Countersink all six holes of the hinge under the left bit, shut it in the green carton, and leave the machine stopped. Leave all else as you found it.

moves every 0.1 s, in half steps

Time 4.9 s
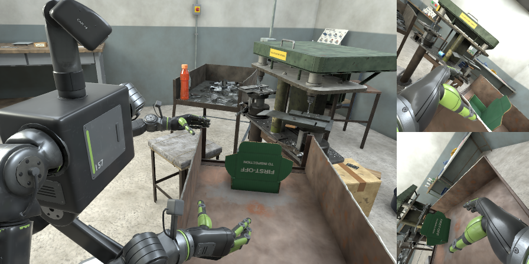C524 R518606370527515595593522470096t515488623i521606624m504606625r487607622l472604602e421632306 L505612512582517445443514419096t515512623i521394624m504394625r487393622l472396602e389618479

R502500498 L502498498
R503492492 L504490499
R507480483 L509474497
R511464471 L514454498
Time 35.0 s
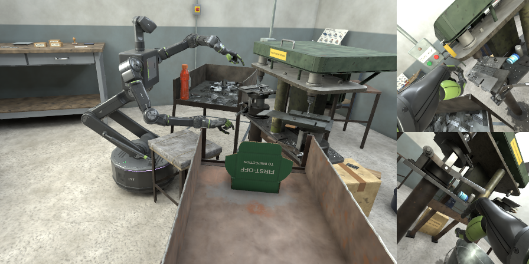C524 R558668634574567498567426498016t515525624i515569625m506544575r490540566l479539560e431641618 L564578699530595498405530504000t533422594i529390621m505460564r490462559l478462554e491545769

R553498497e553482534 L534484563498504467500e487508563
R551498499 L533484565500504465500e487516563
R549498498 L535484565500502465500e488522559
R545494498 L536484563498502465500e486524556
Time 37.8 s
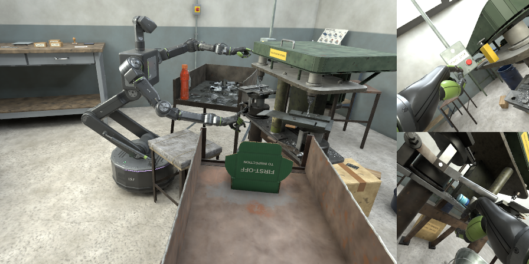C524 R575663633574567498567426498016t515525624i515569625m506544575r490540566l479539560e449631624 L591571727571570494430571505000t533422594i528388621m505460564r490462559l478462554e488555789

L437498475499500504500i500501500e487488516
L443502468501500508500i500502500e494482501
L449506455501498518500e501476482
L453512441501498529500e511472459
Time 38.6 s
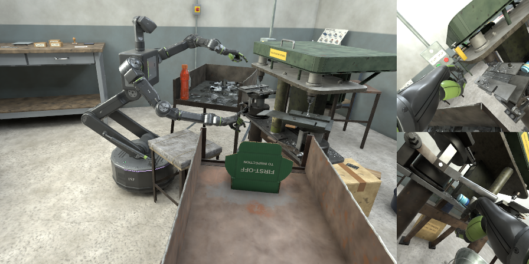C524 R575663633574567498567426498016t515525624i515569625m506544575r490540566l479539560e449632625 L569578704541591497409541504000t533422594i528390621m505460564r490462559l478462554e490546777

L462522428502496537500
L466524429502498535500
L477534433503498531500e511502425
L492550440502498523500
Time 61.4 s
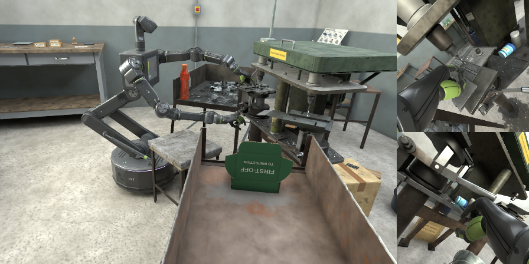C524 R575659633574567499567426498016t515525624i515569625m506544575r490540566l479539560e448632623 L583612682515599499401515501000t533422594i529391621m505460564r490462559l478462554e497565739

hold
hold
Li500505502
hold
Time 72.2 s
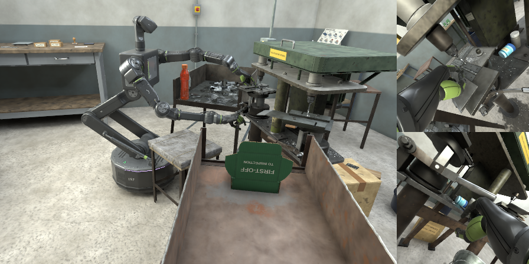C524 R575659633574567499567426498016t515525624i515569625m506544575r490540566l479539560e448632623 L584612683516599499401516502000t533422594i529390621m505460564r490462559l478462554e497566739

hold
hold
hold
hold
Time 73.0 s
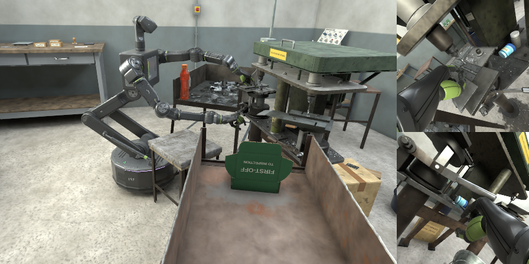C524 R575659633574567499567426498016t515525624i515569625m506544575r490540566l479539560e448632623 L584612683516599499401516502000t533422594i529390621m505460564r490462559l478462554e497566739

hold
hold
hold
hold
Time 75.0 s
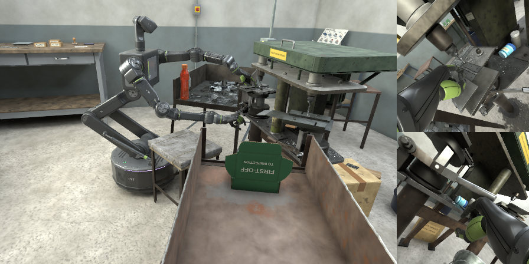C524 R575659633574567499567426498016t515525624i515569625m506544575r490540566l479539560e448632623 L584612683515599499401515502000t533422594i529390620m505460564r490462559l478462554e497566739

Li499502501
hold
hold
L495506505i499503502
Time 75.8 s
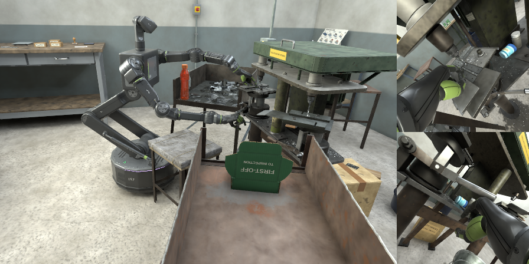C524 R575659633574567499567426498016t515525624i515569625m506544575r490540566l479539560e448632623 L586612683516599499401516502000t533422594i529391622m505460564r490462559l478462554e497567738

L515510517
L513508517i499502501
L509508518i498503501
L503510517
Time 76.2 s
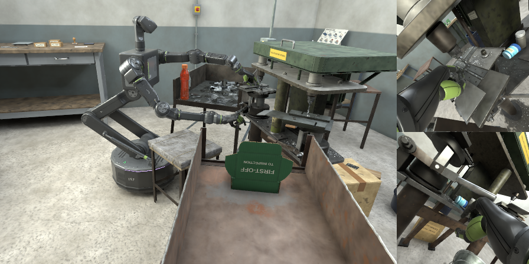C524 R575659633574567499567426498016t515525624i515569625m506544575r490540566l479539560e448632623 L590613685515599499401515502000t533422594i529389622m505460564r490462559l478462554e496569734

hold
L491506507i499503500
L489506506
Li499503501
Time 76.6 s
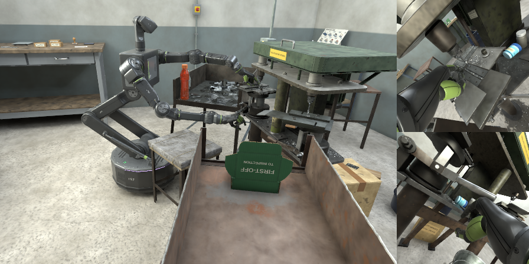C524 R575659633574567499567426498016t515525624i515569625m506544575r490540566l479539560e448632623 L590613685515599499401515502000t533422594i529388620m505460564r490462559l478462554e496569733

Li499505502
Li499505502
Li499506502
Li499507502
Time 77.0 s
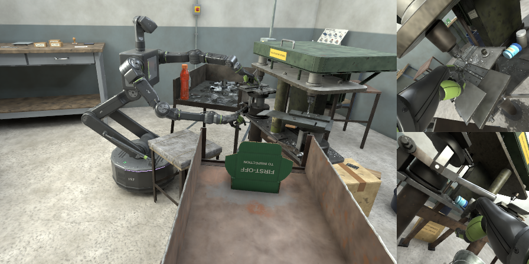C524 R575659633574567499567426498016t515525624i515569625m506544575r490540566l479539560e448632623 L590613685515599499401515502000t533422594i529388620m505460564r490462559l478462554e496569733

Li499507503
hold
hold
Li499508503
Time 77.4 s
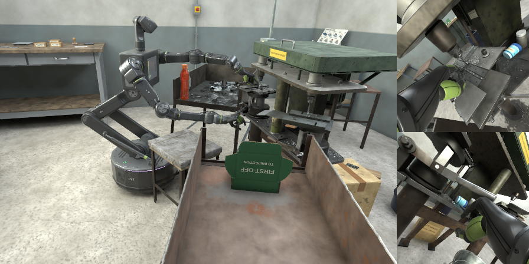C524 R575659633574567499567426498016t515525624i515569625m506544575r490540566l479539560e448632623 L590613685515599499401515502000t533422594i529388621m505460564r490462559l478462554e496569733

hold
Li499509503
hold
Li499510503
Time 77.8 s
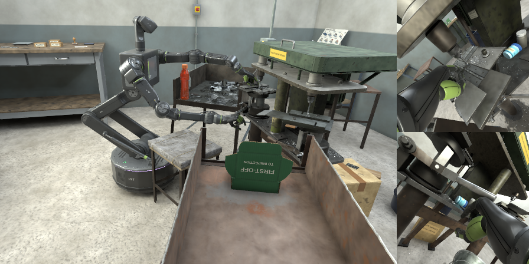C524 R575659633574567499567426498016t515525624i515569625m506544575r490540566l479539560e448632623 L590613685515599499401515502000t533422594i529388621m505460564r490462559l478462554e496569733

hold
hold
Li499510503
hold
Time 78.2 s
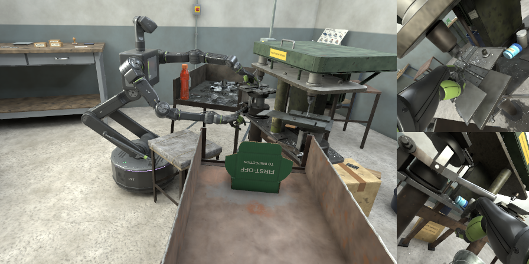C524 R575659633574567499567426498016t515525624i515569625m506544575r490540566l479539560e448632623 L590613685515599499401516502000t533422594i529389621m505460564r490462559l478462554e496569733

Li499510503
hold
hold
hold
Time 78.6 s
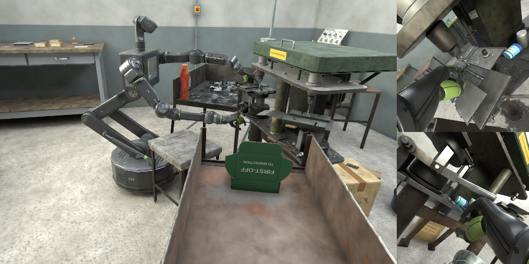C524 R575659633574567499567426498016t515525624i515569625m506544575r490540566l479539560e448632623 L590613685516599499401516502000t533422594i529390621m505460564r490462559l478462554e496569733

Li499510503
hold
hold
hold
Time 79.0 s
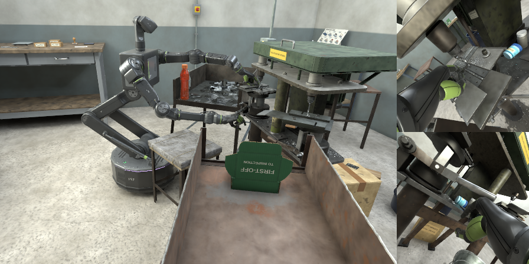C524 R575659633574567499567426498016t515525624i515569625m506544575r490540566l479539560e448632623 L590613685516599499401516502000t533422594i529390621m505460564r490462559l478462554e496569733

hold
hold
Li498510504
hold
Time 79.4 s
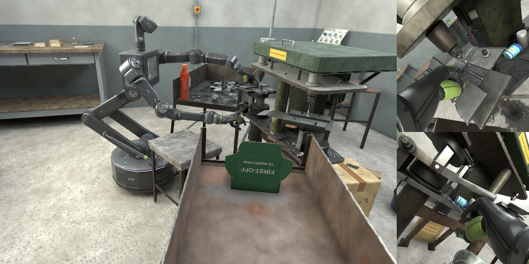C524 R575659633574567499567426498016t515525624i515569625m506544575r490540566l479539560e448632623 L590613685516599499401516502000t533422594i529390621m505460564r490462559l478462554e496569733

hold
hold
Li499510503
hold
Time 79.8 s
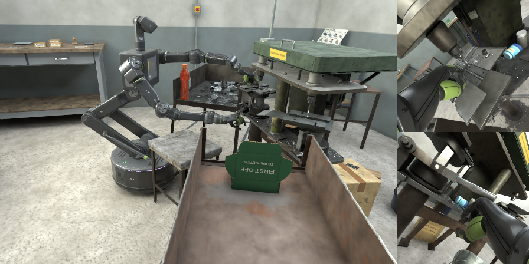C524 R575659632574567499567426498016t515525624i515569625m506544575r490540566l479539560e448632623 L590613685516599499401516502000t533422594i529390622m505460564r490462559l478462554e496569733

hold
Li499508502
hold
hold
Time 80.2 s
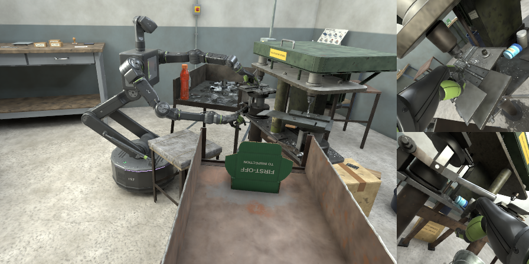C524 R575659633574567499567426498016t515525624i515569625m506544575r490540566l479539560e448632623 L590613685516599499401516502000t533422594i529390621m505460564r490462559l478462554e496569733

Li499509502
hold
hold
L483492503i499510503
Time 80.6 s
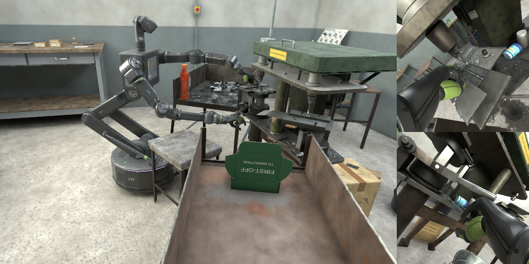C524 R575659633574567499567426498016t515525624i515569625m506544575r490540566l479539560e448632623 L590613685515599499401515502000t533422594i529390621m505460564r490462559l478462554e496569733

L476482500
L461482489i499509503
L450492483i499504501
L454498484i500500501
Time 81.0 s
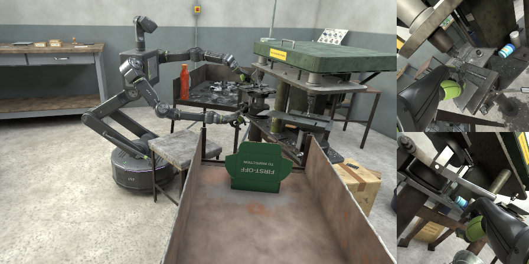C524 R575659633575567499567425498016t515525624i515569625m506544575r490540566l479539560e448632623 L582611682514599500401514502000t533422594i528400624m505460564r490462559l478462554e497566739

L469502491i500495499
L482506497i500495499
L490510500i501496499
L493514503i501499500
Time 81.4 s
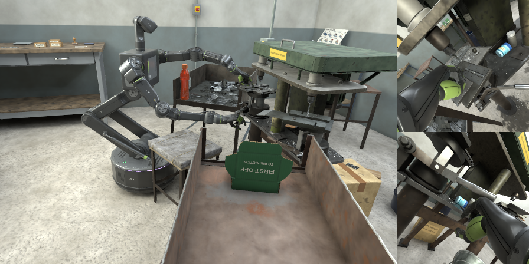C524 R575659632575567499567425498016t515525624i515569625m506544575r490540566l479539560e448632623 L580612681515599500401515502000t533422594i528392622m505460564r490462559l478462554e497565741

L495514503i501500500
Li501501500
L497512504i501501500
L503510509i501503501
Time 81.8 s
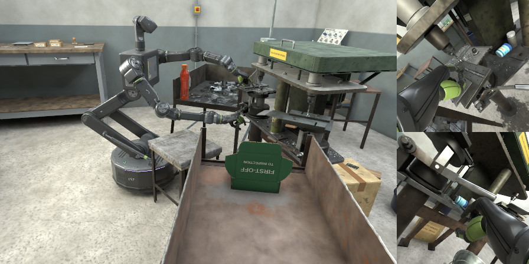C524 R575659633574567499567426498016t515525624i515569625m506544575r490540566l479539560e448632623 L580613681516599499401516502000t533422594i529387620m505460564r490462559l478462554e497566741

L508508512
L512506514i499505502
L512506514i498506502
L512506514
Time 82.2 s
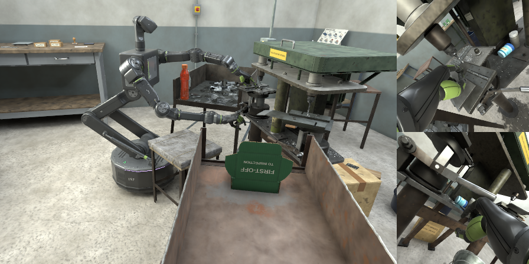C524 R575659632574567499567426498016t515525624i515569625m506544575r490540566l479539560e448632623 L583613682516599499401516502000t533422594i530388620m505460564r490462559l478462554e497567740

L510508514i498506502
L502508513i498506502
L496508510
Li498506503
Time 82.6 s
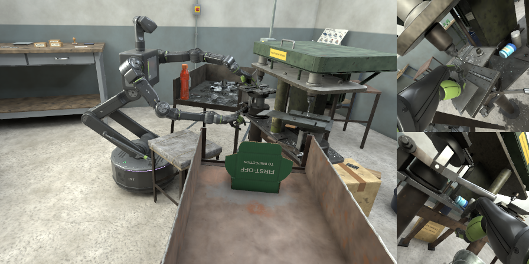C524 R575659632574567499567426498016t515525624i515569625m506544575r490540566l479539560e448632623 L585613683516599499401516502000t533422594i530389620m505460564r490462559l478462554e497568739

Li497506503
hold
L495508507
Li498507502
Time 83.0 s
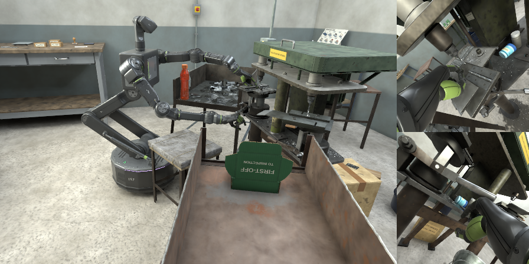C524 R575659633574567499567426498016t515525624i515569625m506544575r490540566l479539560e448632623 L585613683516599499401516502000t533422594i529389621m505460564r490462559l478462554e497568739

hold
Li498507502
hold
hold
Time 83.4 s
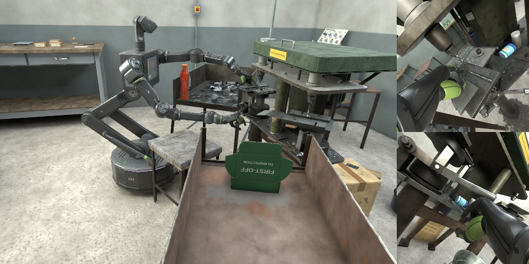C524 R575659633574567499567426498016t515525624i515569625m506544575r490540566l479539560e448632623 L585613683516599499401516502000t533422594i529390621m505460564r490462559l478462554e497568738

Li497507503
hold
hold
hold
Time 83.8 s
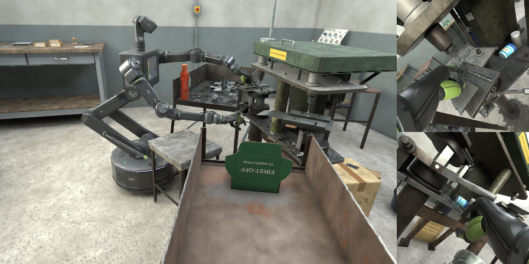C524 R575659633574567499567426498016t515525624i515569625m506544575r490540566l479539560e448632623 L585613683516599499401516502000t533422594i529390621m505460564r490462559l478462554e497568739

hold
hold
hold
Li498508503
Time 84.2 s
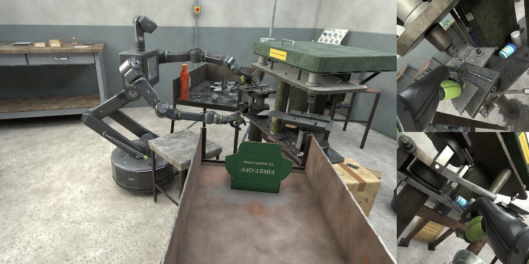C524 R575659633574567499567426498016t515525624i515569625m506544575r490540566l479539560e448632623 L585613683516599499401516502000t533422594i529390621m505460564r490462559l478462554e497568739

hold
hold
hold
hold
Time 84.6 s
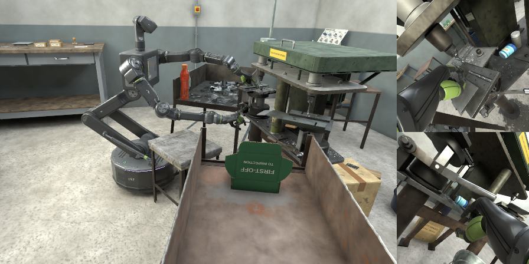C524 R575659633574567499567426498016t515525624i515569625m506544575r490540566l479539560e448632623 L585613683516599499401516502000t533422594i529390622m505460564r490462559l478462554e497568739

hold
hold
hold
hold
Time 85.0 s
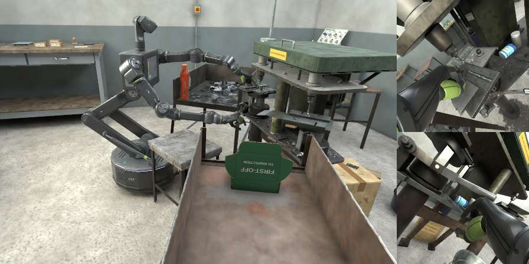C524 R575659633574567499567426498016t515525624i515569625m506544575r490540566l479539560e448632623 L585613683516599499401516502000t533422594i529390622m505460564r490462559l478462554e497568739

Li498507502
hold
Li498508502
hold
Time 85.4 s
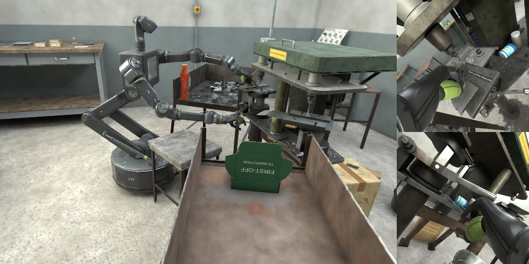C524 R575659633574567499567426498016t515525624i515569625m506544575r490540566l479539560e448632623 L585613683516599499401516502000t533422594i529390621m505460564r490462559l478462554e497568739

hold
hold
hold
hold
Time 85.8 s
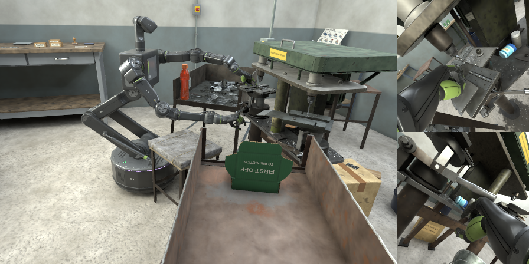C524 R575659633574567499567426498016t515525624i515569625m506544575r490540566l479539560e448632623 L585613683516599499401516502000t533422594i529390621m505460564r490462559l478462554e497568739

hold
Li498508503
hold
hold
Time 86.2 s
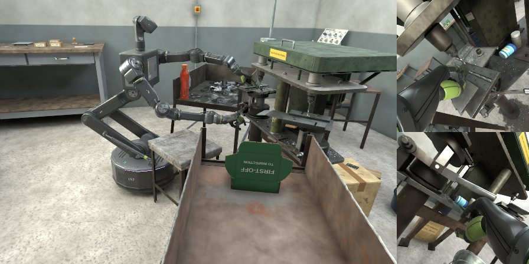C524 R575659633574567499567426498016t515525624i515569625m506544575r490540566l479539560e448632623 L585613683516599499401516502000t533422594i529390621m505460564r490462559l478462554e497568739

hold
hold
hold
hold
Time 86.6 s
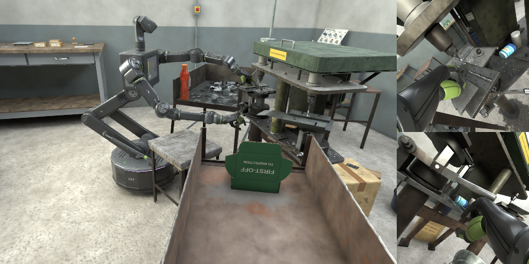C524 R575659633574567499567426498016t515525624i515569625m506544575r490540566l479539560e448632623 L585613683516599499401516502000t533422594i529390621m505460564r490462559l478462554e497568739

hold
hold
hold
hold
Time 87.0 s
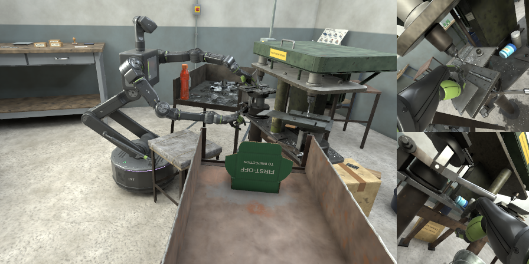C524 R575659633574567499567426498016t515525624i515569625m506544575r490540566l479539560e448632623 L585613683516599499401516502000t533422594i529390621m505460564r490462559l478462554e497568739

hold
hold
hold
hold
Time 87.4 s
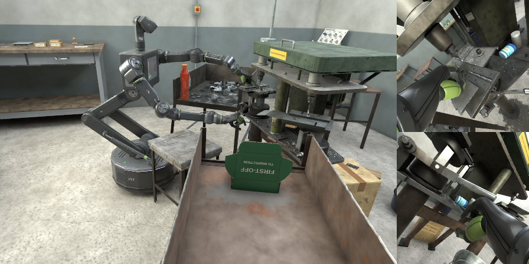C524 R575659633574567499567426498016t515525624i515569625m506544575r490540566l479539560e448632623 L585613683516599499401516502000t533422594i529390621m505460564r490462559l478462554e497568739

hold
hold
Li497509503
hold
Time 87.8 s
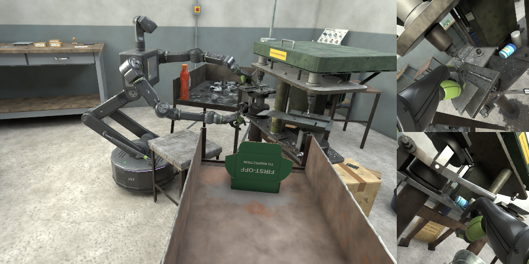C524 R575659633574567499567426498016t515525624i515569625m506544575r490540566l479539560e448632623 L585613683516599499401516502000t533422594i529390621m505460564r490462559l478462554e497568739

hold
hold
hold
hold
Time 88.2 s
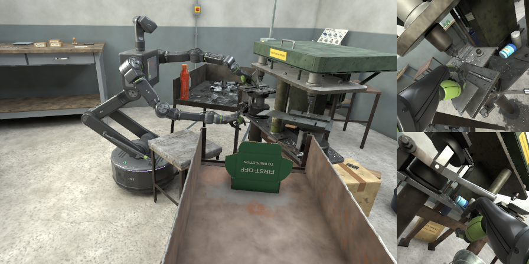C524 R575659633574567499567426498016t515525624i515569625m506544575r490540566l479539560e448632623 L585613683516599499401516502000t533422594i529390621m505460564r490462559l478462554e497568738

hold
hold
hold
hold
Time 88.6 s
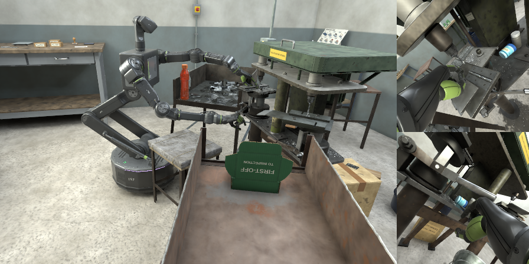C524 R575659633574567499567426498016t515525624i515569625m506544575r490540566l479539560e448632623 L585613683516599499401516502000t533422594i529390621m505460564r490462559l478462554e497568738

L492496509
L492486509
L495482507
L491482503i500504502
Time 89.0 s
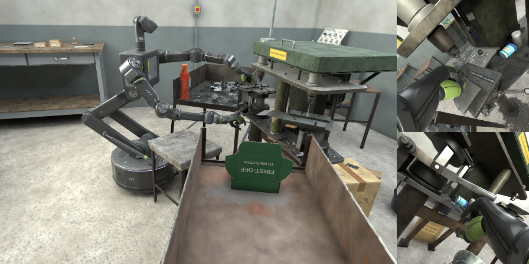C524 R575659633575567499567425498016t515525624i515569625m506544575r490540566l479539560e448632623 L585611683514599500401514502000t533422594i527397624m505460564r490462559l478462554e496567738

L477484494i500503501
L462488487i501502501
L447494481i501496498
L440498473i502493498
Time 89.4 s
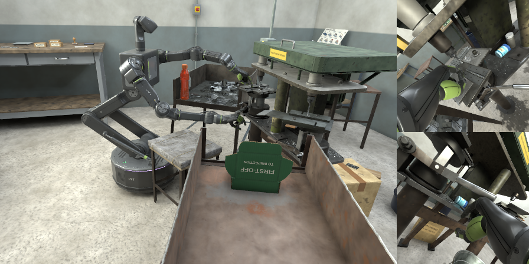C524 R575659633575567499567425498016t515525624i515569625m506544575r490540566l479539560e448632623 L577609679514599500401514502000t533422594i528397624m505460564r490462559l478462554e497564741

L443498476i501493497e499488506
L455500480i501495498e498492498
L471504491e498498498
L484508497
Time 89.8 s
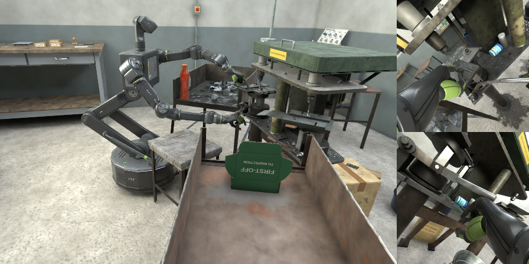C524 R575659632575567499567425498016t515525624i515569625m506544575r490540566l479539560e448632623 L569611675514599500401514502000t533422594i529390621m505460564r490462559l478462554e497562743

L492510501
L496512501
L495508503
L497506504i500502501
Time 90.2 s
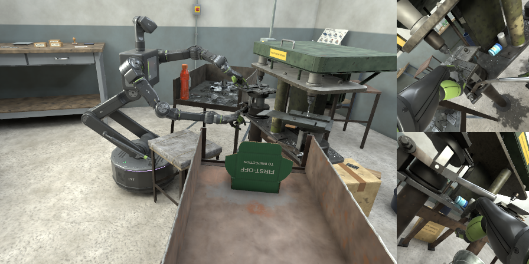C524 R575659632574567499567426498016t515525624i515569625m506544575r490540566l479539560e448632623 L569612675515599500401515502000t533422594i529388620m505460564r490462559l478462554e497563743

L508506510
L518504515
L523504518i501502501
L525504519
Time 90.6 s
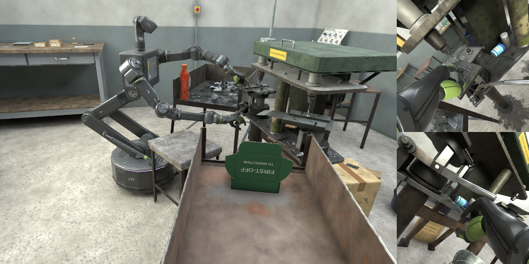C524 R575659633574567499567426498016t515525624i515569625m506544575r490540566l479539560e448632623 L573612677515599500401515502000t533422594i529390621m505460564r490462559l478462554e497564743

L525506521i500503501
L525506521i500502501
L525504521
L523504518
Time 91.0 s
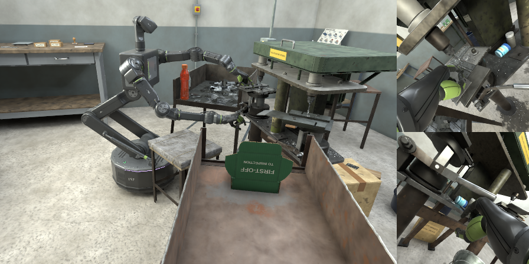C524 R575659632574567499567426498016t515525624i515569625m506544575r490540566l479539560e448632623 L580612680515599499401515502000t533422594i529390622m505460564r490462559l478462554e497566742

L521504518
L519506518
L509506516
hold
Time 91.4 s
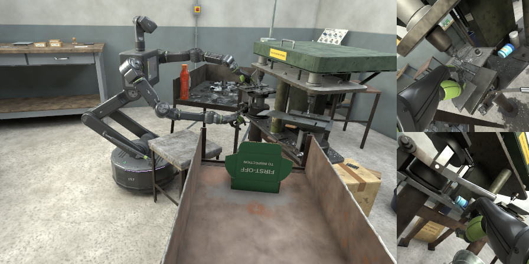C524 R575659632574567499567426498016t515525624i515569625m506544575r490540566l479539560e448632623 L583612682515599499401515502000t533422594i530391622m505460564r490462559l478462554e497567739

Li498501500
hold
hold
hold
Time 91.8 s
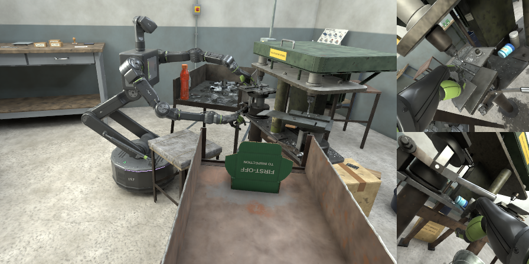C524 R575659632574567499567426498016t515525624i515569625m506544575r490540566l479539560e448632623 L583612682515599499401515502000t533422594i530390621m505460564r490462559l478462554e497567740

Li498501501
hold
Li497501501
hold
